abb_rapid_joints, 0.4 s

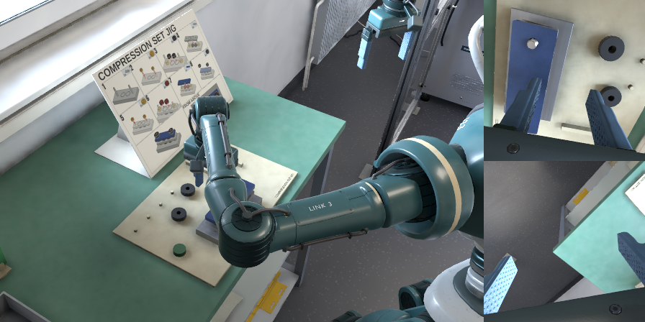R joints 125 9 -95 80 -56 97 -109, 416 17 326, 0 0 -100, 0 100 0, 110. L joints 53 87 -49 104 89 -94 -39, 376 472 114, -1 0 -100, 83 56 -1, 50. Torso joints 395. Base. Camera -366 798 933, 65 -35 -67, -43 -90 5
T_ROB_R: MoveAbsJ [125.2,9.1,-95.2,79.6,-55.9,96.8,-109.0], vmax, fine, tool0;
T_ROB_R: g_MoveTo 110.0;
T_ROB_L: MoveAbsJ [53.1,86.6,-49.4,103.7,89.3,-94.4,-39.3], vmax, fine, tool0;
T_ROB_L: g_MoveTo 49.8;
Set_torso [395.5];
Set_base [0.0,0.0,0.0];

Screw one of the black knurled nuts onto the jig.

T_ROB_L: MoveAbsJ [52.1,82.6,-49.7,88.9,85.1,-93.2,-51.1], vmax, fine, tool0;
Set_base [-0.1,0.0,0.0];
